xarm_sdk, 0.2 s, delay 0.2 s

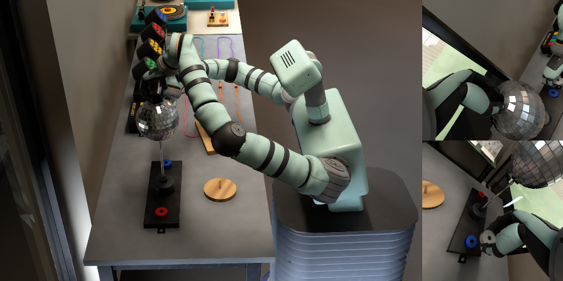R 560 -162 158, 0 0 -100, 42 91 0, 23, tips 13 20 105, 20 56 105, 6 56 105. L 583 -15 374, -1 0 -100, -95 31 1, 20, tips 13 -22 104, 20 -53 105, 6 -56 105. Base. Camera 428 1316 1149, 0 -82 -57, -100 2 -1
right.set_servo_cartesian([560.3, -162.2, 157.7, -179.8, 0.0, 155.0])
right.set_gripper_position(245)
right.move_thumb(13.1, 20.2, 104.5)
right.move_index(19.9, 56.2, 105.4)
right.move_middle(5.5, 55.9, 105.1)
left.set_servo_cartesian([582.9, -14.5, 374.2, 179.6, -0.1, -108.2])
left.set_gripper_position(209)
left.move_thumb(13.3, -21.8, 104.1)
left.move_index(19.9, -52.7, 105.1)
left.move_middle(5.7, -55.8, 105.3)
base.move(0.0, 0.0, 0.0)

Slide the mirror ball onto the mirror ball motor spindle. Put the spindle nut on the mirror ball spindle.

right.set_servo_cartesian([560.1, -162.3, 157.8, -179.8, 0.0, 155.0])
right.set_gripper_position(84)
right.move_thumb(14.8, 41.6, 98.3)
right.move_index(18.1, 44.5, 102.2)
right.move_middle(5.4, 47.7, 102.1)
left.set_servo_cartesian([580.2, -15.5, 352.3, 179.6, -0.1, -108.2])
left.set_gripper_position(54)
left.move_thumb(15.6, -43.6, 96.4)
left.move_index(18.1, -42.1, 101.4)
left.move_middle(5.3, -44.5, 101.0)
base.move(-0.1, 0.0, 0.0)
